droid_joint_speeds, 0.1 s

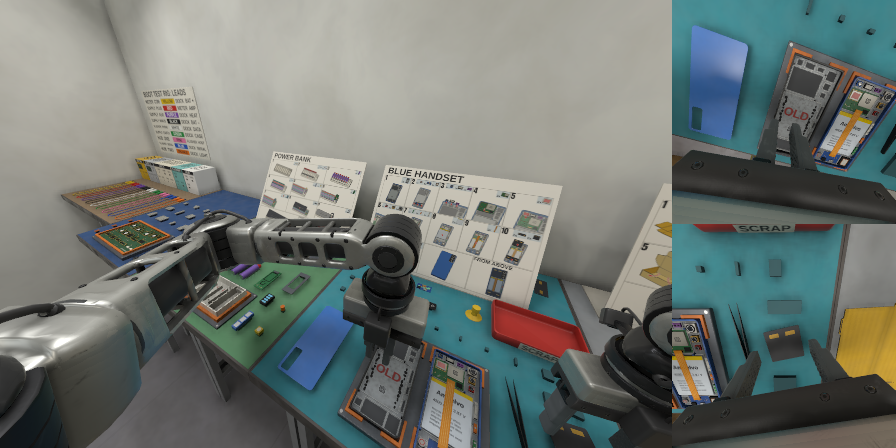R joints 106 44 -114 113 -84 74 -126, 403 -170 40, 0 0 -100, 20 -98 0, 67. L joints 77 36 -75 120 84 -101 87, 354 101 67, 1 0 -100, 7 -100 0, 17. Torso joints 319. Base. Camera 119 46 421, 77 45 -46, 50 -87 0

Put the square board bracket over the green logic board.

[0.01, 0.00, 0.01, 0.01, 0.01, 0.01, 0.01, 0.39, -0.02, 0.80, 0.22, 0.18, 0.18, -0.03, -0.40, 0.85, 0.000, 0.000, 0.000, 0.00]
